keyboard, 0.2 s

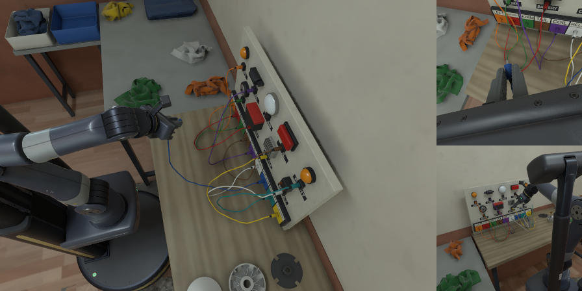R -108 617 457, 45 70 56, 77 2 -64, 12. Base. Camera 925, 4 86 52, 100 -4 0

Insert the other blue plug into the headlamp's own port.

> d24 r21 s15 e8 x12
